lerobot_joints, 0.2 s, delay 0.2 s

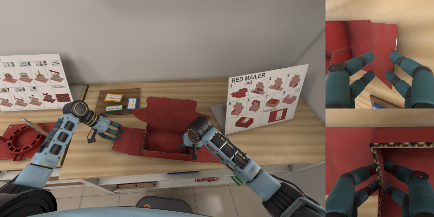R joints 17 21 -48 99 22 -90 -42, 402 -95 22, 11 0 -99, 0 100 0, 0, tips 18 -1 128, 19 11 129, -19 7 128, -19 -7 128. L joints 0 31 -2 96 61 -91 -84, 403 259 58, 0 -50 -87, 0 87 -50, 24, tips 18 24 133, 19 -16 131, -19 -16 131, -19 18 132. Torso joints 799. Base. Head 6 54. Camera 121 10 690, 59 6 -81, 10 -99 0
{"right_j1.pos": 17.1, "right_j2.pos": 21.4, "right_j3.pos": -48.1, "right_j4.pos": 99.2, "right_j5.pos": 22.3, "right_j6.pos": -90.1, "right_j7.pos": -42.1, "right_grip.pos": 0, "right_thumb_x.pos": 18.4, "right_thumb_y.pos": -1.5, "right_thumb_z.pos": 127.6, "right_index_x.pos": 18.6, "right_index_y.pos": 11.4, "right_index_z.pos": 129.4, "right_middle_x.pos": -18.6, "right_middle_y.pos": 6.8, "right_middle_z.pos": 128.0, "right_ring_x.pos": -18.6, "right_ring_y.pos": -7.4, "right_ring_z.pos": 128.1, "left_j1.pos": -0.1, "left_j2.pos": 31.3, "left_j3.pos": -2.0, "left_j4.pos": 95.9, "left_j5.pos": 61.1, "left_j6.pos": -90.9, "left_j7.pos": -83.9, "left_grip.pos": 21, "left_thumb_x.pos": 18.4, "left_thumb_y.pos": 23.8, "left_thumb_z.pos": 133.0, "left_index_x.pos": 18.6, "left_index_y.pos": -16.2, "left_index_z.pos": 130.6, "left_middle_x.pos": -18.6, "left_middle_y.pos": -16.3, "left_middle_z.pos": 131.4, "left_ring_x.pos": -18.6, "left_ring_y.pos": 18.0, "left_ring_z.pos": 131.9, "t1.pos": 798.6, "forward.pos": 0.0, "left.pos": 0.0, "turn_left.pos": 0.0, "pan.pos": 5.8, "tilt.pos": 53.9}

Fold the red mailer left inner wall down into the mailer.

{"right_j1.pos": 16.8, "right_j2.pos": 21.1, "right_j3.pos": -48.6, "right_j4.pos": 97.9, "right_j5.pos": 21.3, "right_j6.pos": -88.5, "right_j7.pos": -41.8, "right_grip.pos": 0, "right_thumb_x.pos": 18.6, "right_thumb_y.pos": 12.4, "right_thumb_z.pos": 120.6, "right_index_x.pos": 18.6, "right_index_y.pos": -7.6, "right_index_z.pos": 121.0, "right_middle_x.pos": -18.6, "right_middle_y.pos": -3.4, "right_middle_z.pos": 123.3, "right_ring_x.pos": -18.6, "right_ring_y.pos": 3.1, "right_ring_z.pos": 123.5, "left_j1.pos": 0.3, "left_j2.pos": 30.2, "left_j3.pos": -0.9, "left_j4.pos": 98.2, "left_j5.pos": 64.8, "left_j6.pos": -92.9, "left_j7.pos": -82.1, "left_grip.pos": 9, "left_thumb_x.pos": 18.9, "left_thumb_y.pos": 10.5, "left_thumb_z.pos": 129.9, "left_index_x.pos": 18.6, "left_index_y.pos": -16.4, "left_index_z.pos": 131.2, "left_middle_x.pos": -18.6, "left_middle_y.pos": -15.8, "left_middle_z.pos": 131.6, "left_ring_x.pos": -18.6, "left_ring_y.pos": 16.7, "left_ring_z.pos": 131.3, "t1.pos": 797.6, "forward.pos": 0.0, "left.pos": 0.1, "turn_left.pos": 0.0, "pan.pos": 5.8, "tilt.pos": 53.9}
